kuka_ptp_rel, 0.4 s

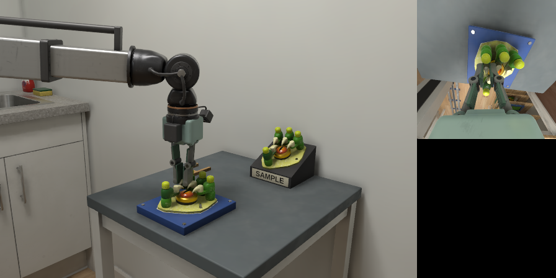R joints 47 86 132 132 0 -86 -60, 538 -529 68, 0 1 -100, 22 -98 -1, 12. Torso joints 709. Base. Camera 0 -1083 366, 72 64 -27, 67 -74 1

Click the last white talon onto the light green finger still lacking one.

PTP_REL {A1 -0.02, A2 -0.86, A3 0.9, A4 0.9, A5 0.00, A6 0.80, A7 0.02}
GRIP(0.0)
